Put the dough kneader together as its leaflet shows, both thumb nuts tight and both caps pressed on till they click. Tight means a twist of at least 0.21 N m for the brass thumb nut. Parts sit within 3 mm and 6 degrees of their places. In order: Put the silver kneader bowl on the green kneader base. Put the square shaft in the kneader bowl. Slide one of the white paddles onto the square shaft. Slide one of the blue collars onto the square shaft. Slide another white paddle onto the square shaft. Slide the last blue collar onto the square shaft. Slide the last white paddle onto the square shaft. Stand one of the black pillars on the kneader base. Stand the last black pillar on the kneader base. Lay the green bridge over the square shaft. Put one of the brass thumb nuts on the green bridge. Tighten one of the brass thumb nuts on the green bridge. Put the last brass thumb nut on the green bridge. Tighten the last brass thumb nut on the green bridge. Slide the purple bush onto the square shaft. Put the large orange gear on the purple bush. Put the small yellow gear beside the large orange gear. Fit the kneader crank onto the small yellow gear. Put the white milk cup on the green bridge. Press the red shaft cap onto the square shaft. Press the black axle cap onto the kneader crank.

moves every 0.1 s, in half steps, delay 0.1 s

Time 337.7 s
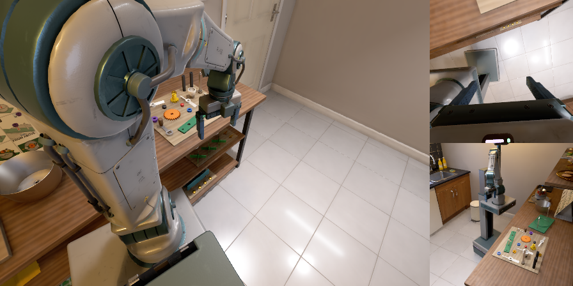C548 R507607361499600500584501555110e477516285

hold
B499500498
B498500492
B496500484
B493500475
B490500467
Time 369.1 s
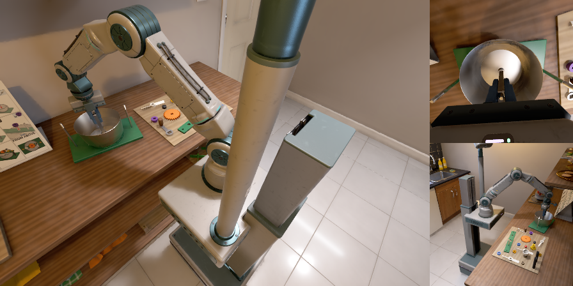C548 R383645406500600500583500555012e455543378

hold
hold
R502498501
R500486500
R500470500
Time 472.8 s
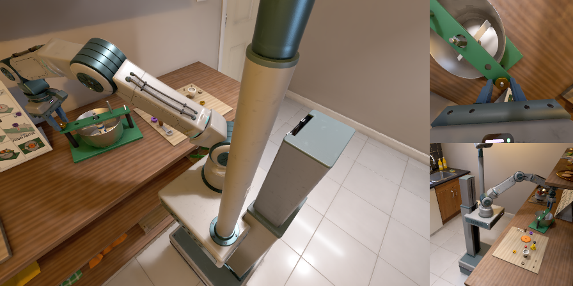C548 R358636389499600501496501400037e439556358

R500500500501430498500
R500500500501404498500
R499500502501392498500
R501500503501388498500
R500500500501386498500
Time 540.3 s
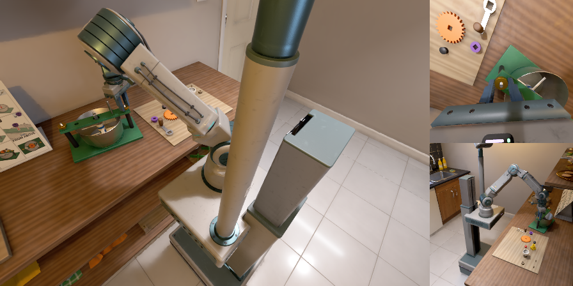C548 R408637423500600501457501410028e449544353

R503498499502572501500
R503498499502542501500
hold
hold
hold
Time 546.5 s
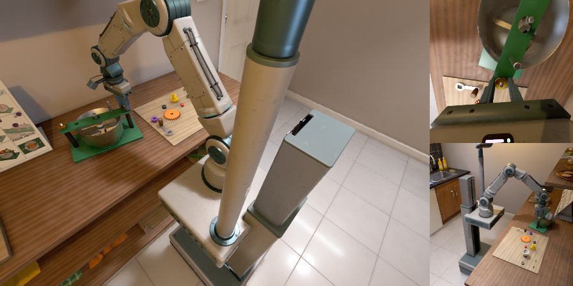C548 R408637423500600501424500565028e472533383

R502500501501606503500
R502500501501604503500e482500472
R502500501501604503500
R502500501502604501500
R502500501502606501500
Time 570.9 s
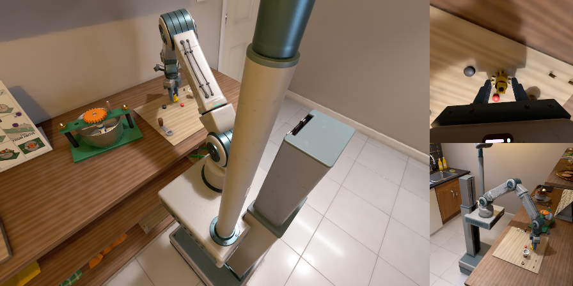C548 R451662481501600500532500595045e475553414

R500498500499500502460
R500498500499500502460
R500500500500500500469
R500500500
R500498500
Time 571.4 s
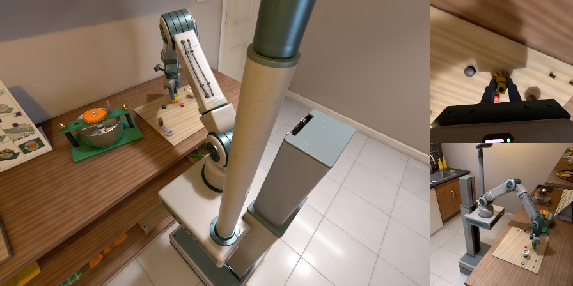C548 R451662481500600500531500595025e475552414

R501488498
R497474496500502500500
R483458483500504500500
R467448467500506500500
R450442446500510500500
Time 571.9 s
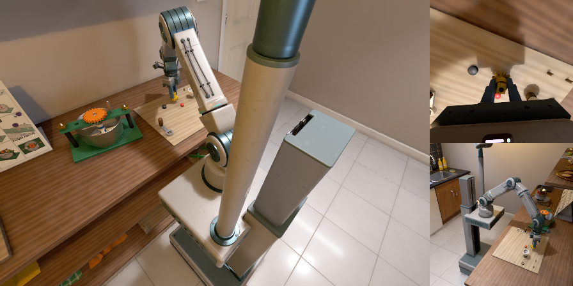C548 R449656479500600500533500594025e475548409

R440444435500512500500e478462439
R435446432500512500500
R433446431500512500500
R435444432500514500500
R435446430498514499500
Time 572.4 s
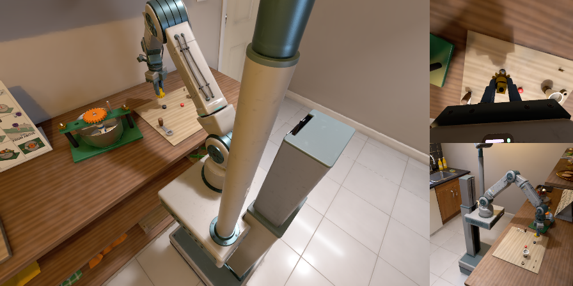C548 R433642462500600500543500590025e470539394

R434448429498514499500
R435446432500512500500
R435444430500512500500
R435446430499512502500
R433446431499514502500
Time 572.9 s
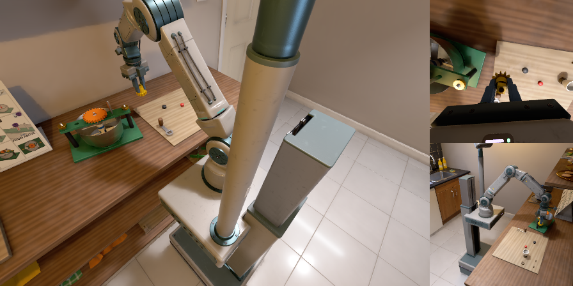C548 R417628444500600500553500585025e468534381

R433446431500514500500
R433448431500512500500
R434450429500512500500
R438458434500512500500
R444468441500512500500
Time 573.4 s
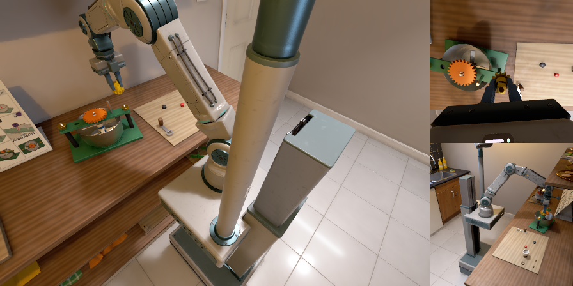C548 R400614426500600500563500578025e466533372

R458480458497508501500
R475488473497504501500e487506485
R490496489
hold
hold
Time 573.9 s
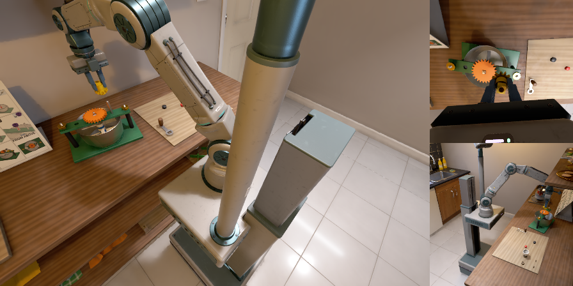C548 R392611418500600500567500574025e463534369

hold
R507508494
R514518489
R518522484
R516520485501498503500
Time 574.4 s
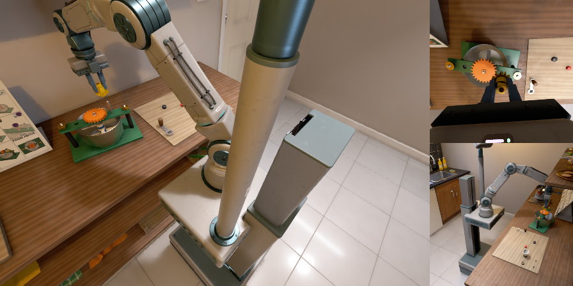C548 R394613417500600500567500574025e464533368

R511520492
R506522496
R502528501
R500538500
R500548500
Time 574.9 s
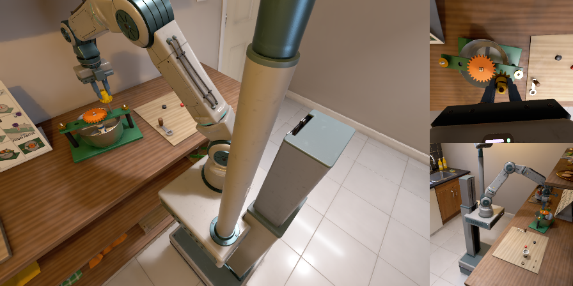C548 R396619415499600500566501575025e464532367

R500554500
R500546500
R500534500
R500524500
R500520500
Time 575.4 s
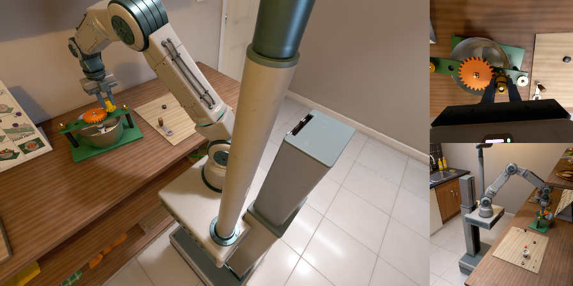C548 R396631415499600500566501575025e461535369

hold
hold
hold
hold
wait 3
R500500500500500500515
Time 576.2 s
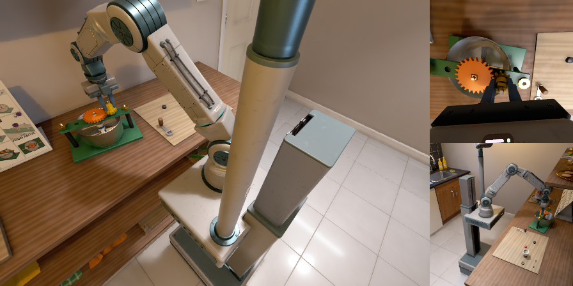C548 R396633415499600500566501575025e461535369

R500500500500500500510
hold
hold
R500494500
R500482500
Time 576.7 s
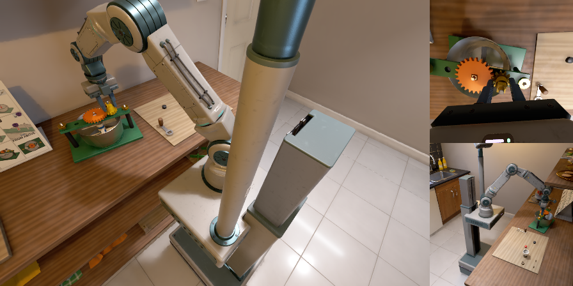C548 R396633415499600500566501575035e461535369

R502462501
R504438500
R513434500500502500509
R522448499500504500500
R529472500499506497504
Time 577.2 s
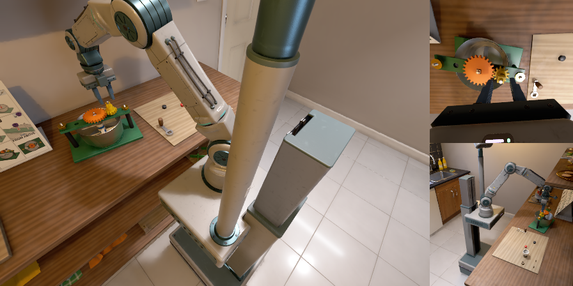C548 R398620415499600500567501574044e467531367

R527488499
R535504501500506500505
R553518500500510500500
R572536501500514500500
R581552500500514500500
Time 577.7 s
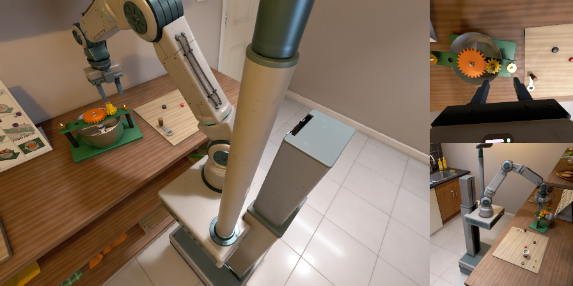C548 R408620415499600500572501570053e473527366

R588562501500514500500
R590566502501516498500
R589566499501516498500
R587568498500514500500
R589566499500514500500
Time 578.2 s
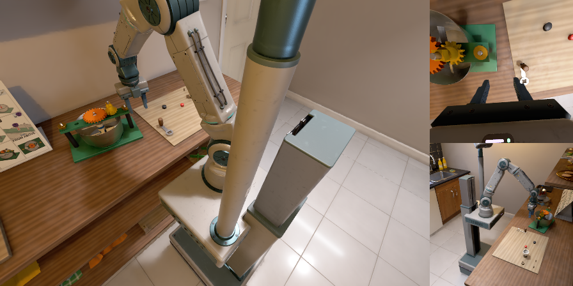C548 R430637415500600500580500560053e480524366

R590566502500516500500
R583564501500516500500
R575560500501514498500
R557550500501510498500
R533538500
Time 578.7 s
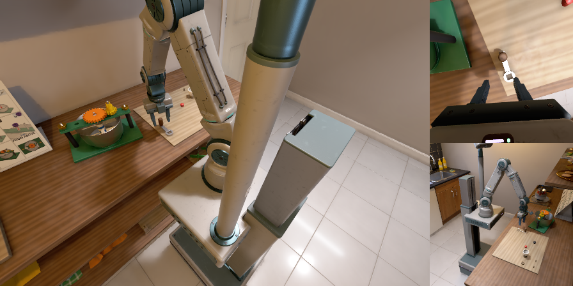C548 R451653415500600501587500549053e481525371

R515524500500502500500
hold
R500502500
hold
hold
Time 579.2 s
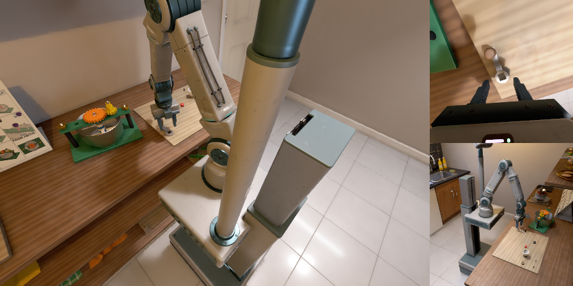C548 R454657415500600501588500547053e479526373

hold
R500508500
R502520501
R504536502498500499500
R504544500e469522528
R502540501e474522523
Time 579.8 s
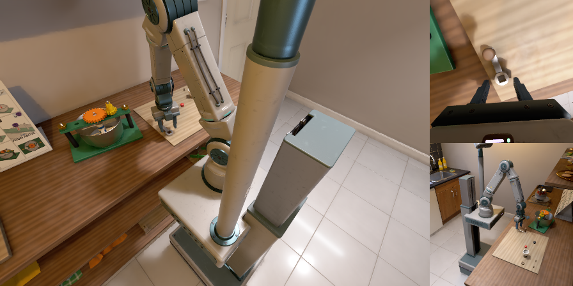C548 R454663416500600500588500547053e475529377

R500528500500498500460e483516517
R500514500500498500460e493508510
R500504500500500500465e498502504
Re499502502
R500502500
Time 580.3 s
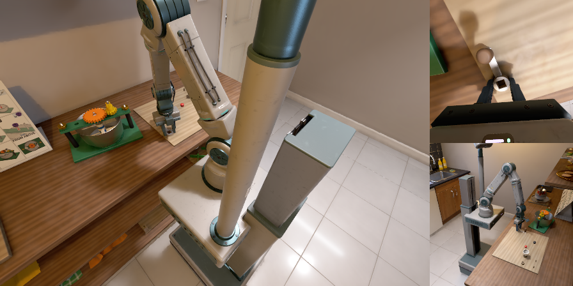C548 R455667416500600500588500548035e473531379

R500490500500498500500
R496476500500494500500
R486456498500480500500
R475446497500464500500
R468450498500452500500
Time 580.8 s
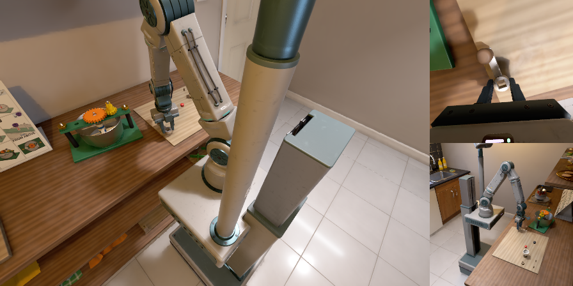C548 R452660415500600500580500559035e477527375

R463460498500448500500
R461464499500446500500
R461464497500446500500
R463464498500446500500
R463466498500448500500
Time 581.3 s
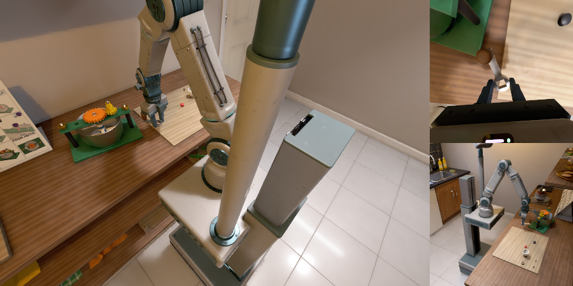C548 R442650415500600500544500590035e481525372

R461466497500448500500
R463466498500446500500
R463466498500446500500
R463466498500448500500
R461466497500448500500
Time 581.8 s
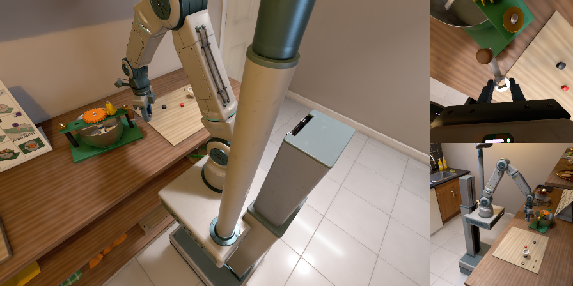C548 R433641414501600500498500600035e483524372

R463466498500446500500
R463466498500446500500
R463466498500446500500
R461466497500446500500
R463466498500448500500
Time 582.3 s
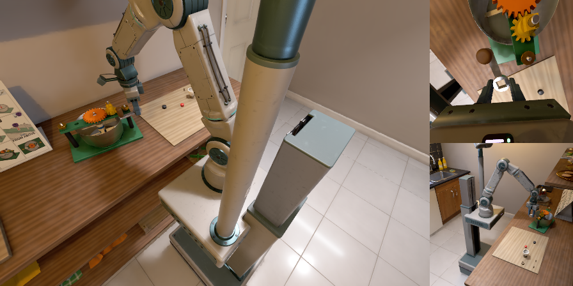C548 R423632413501600500451500587035e483524372

R463466498500448500500e492502498
R461466497499446502500
R461468497500446500500
R463468498500448500500
R463472498500448500500
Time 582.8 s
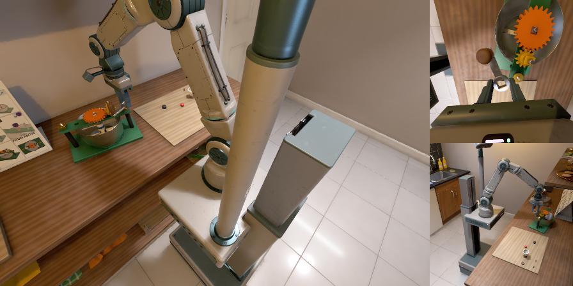C548 R413624413500600500417500555035e481525373

R463474498500446500500
R461478497500446500500
R463480498500446500500
R463484498500448500500
R463486498500448500500
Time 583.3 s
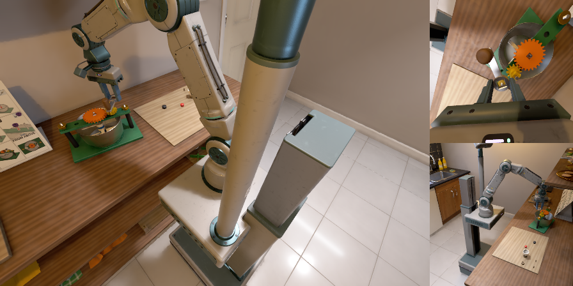C548 R404618412500600500401500510035e477528376

R464488497500446500500
R464490497500448500500
R470492497499458502500
R478496501499470502500
R488498501500484500500
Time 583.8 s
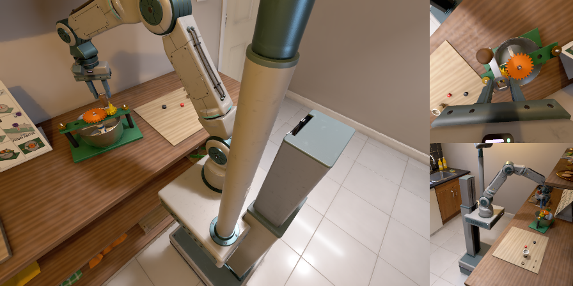C548 R396616412500600500404500470035e474531380

R496500498500494500500
hold
hold
R504508506
R505516513
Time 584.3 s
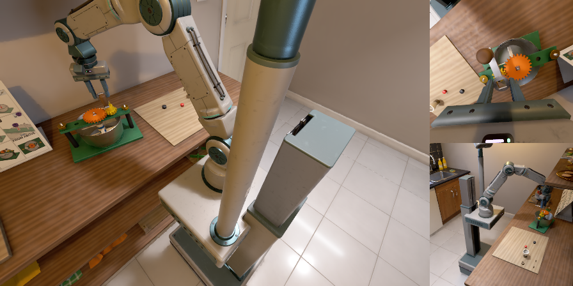C548 R395616412500600500405500468035e473531380

R506522516498502499500
R506522516
R504518511
R503516504
R500516500
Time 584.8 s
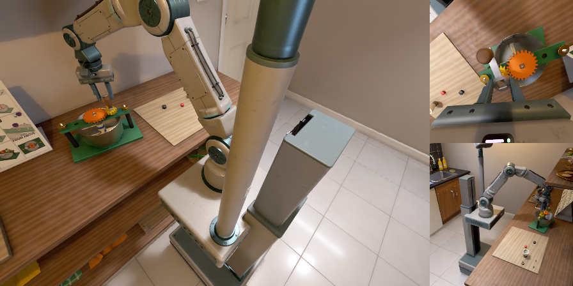C548 R396622415500600500405500469035e472532382

R498518499
R500520500
R500520500
R500518500
R500514500
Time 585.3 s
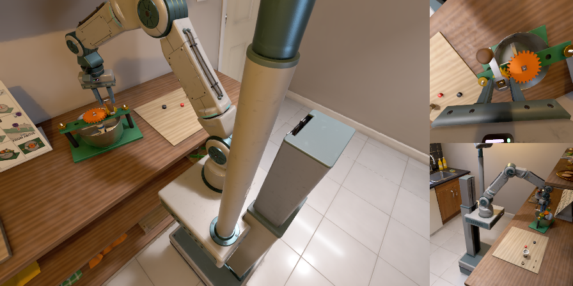C548 R396627415500600500405500469035e471534383

hold
R502502501
hold
R500500500
R500500500500500500514
R500500500500500500510
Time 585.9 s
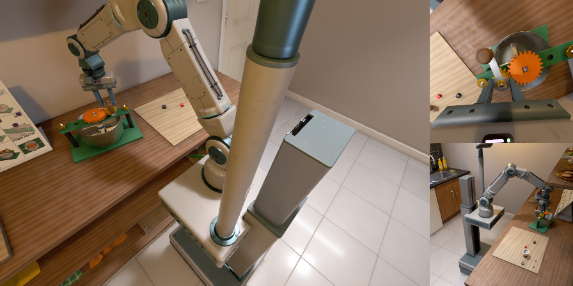C548 R396628415500600500405500469042e471534383

hold
hold
R500498500
R500486500
R502474501500502500506
R511458510500506500500
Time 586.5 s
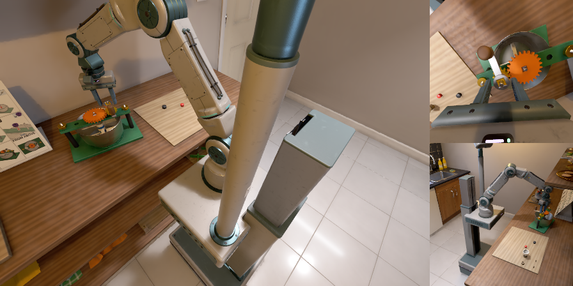C548 R396625415500600500405500469051e471533383

R520452518500508500504
R523464522500508500500
R519484520500508500506
R524500524500512500500
R535506534500516500503
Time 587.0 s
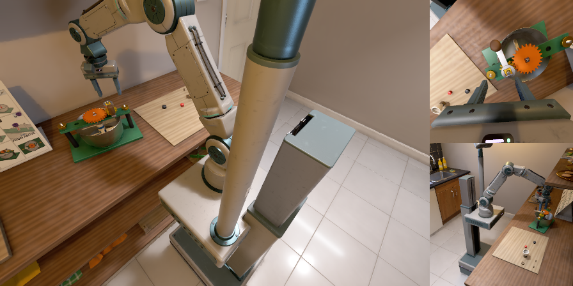C548 R401618420500600500403500477061e476531383

R552512549500524500500
R565520564500530500500
R574526572500534500500e518496513
R579528577500536500500
R577530576500536500500
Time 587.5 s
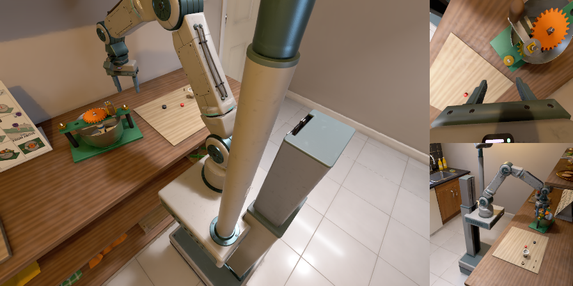C548 R418623436499600500400499503064e481529386

R579532577500536500500
R579532577501536498500
R577530576500536500500
R577530576500536500500
R579530577500536500500
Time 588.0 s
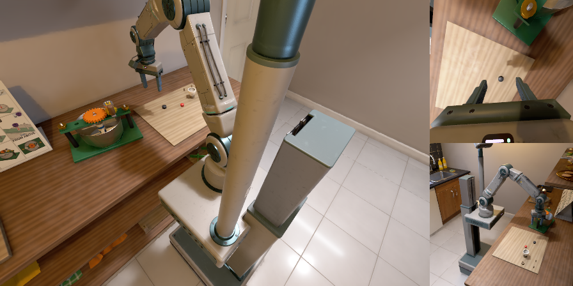C548 R437632456499600500406500535064e485532394

R579530577501536498500
R579530577501536498500
R579530577500536500500
R579530577500536500500
R577530576500536500500e508532545
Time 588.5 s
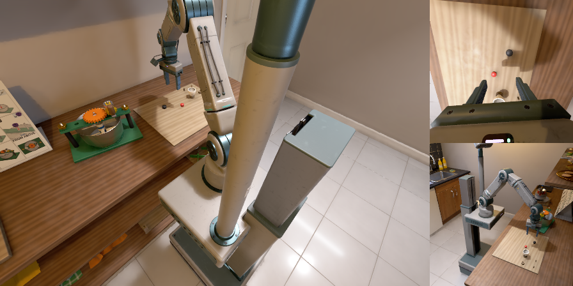C548 R457639476500600499422500563064e488538406

R575530575500534500500
R572528569500532500500
R564524561502530501500
R547518546503522499500
R529512529501514498500
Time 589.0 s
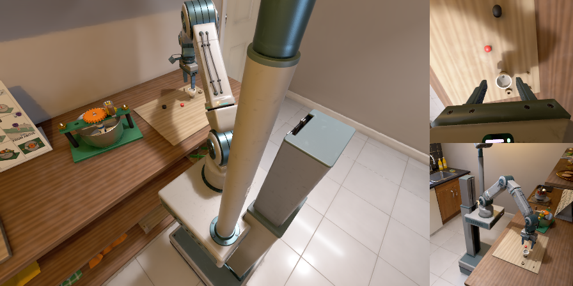C548 R474646492500600500442500581064e491546417

R512506512
R505502504
R500498500
hold
R500500500
R498510499
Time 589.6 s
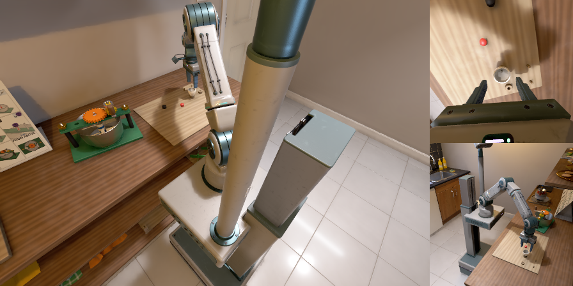C548 R476647494500600499444501583064e492548418

R496522500502500501500
R494540499
R496552498
R498548499
R500532500
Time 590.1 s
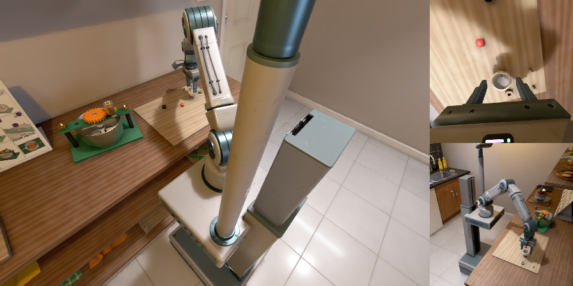C548 R475656494500600500444500583064e491551421

R500516500
hold
hold
R500498500500498500460
R500498500500498500460
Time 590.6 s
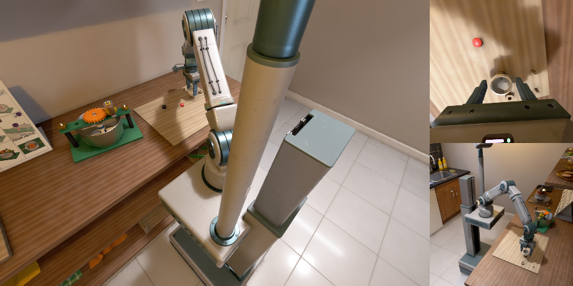C548 R475658494500600500444500583053e490552422

R500500500500500500460
R498500499500500500490
R498498499500500500490
R500486500500500500490
R498472499
R488450488
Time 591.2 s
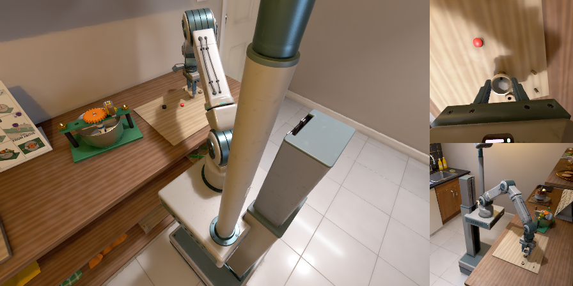C548 R475657494500600500443500583044e491551421

R472436474
R450436457
R433448440
R421454432e470462442
R420454430e470464442
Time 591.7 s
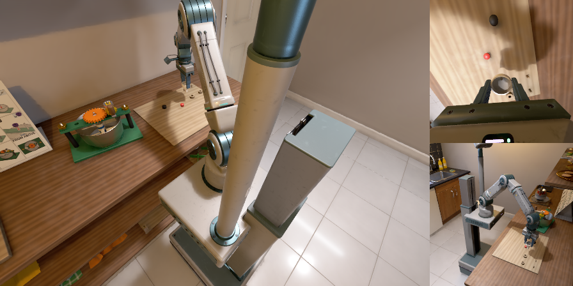C548 R463643484500600500444500583044e487541409

R420456430
R422456431
R422456431
R420454430
R420454430
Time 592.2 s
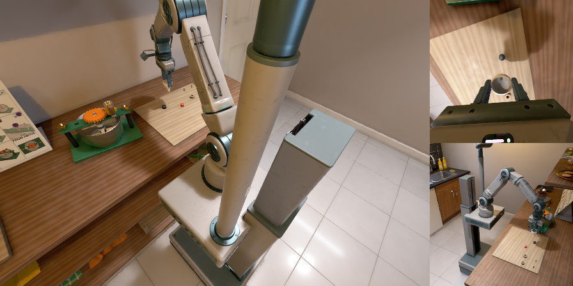C548 R443631466500600500444500583044e482534395

R422456431
R422456431
R420458430
R418458429
R418462429
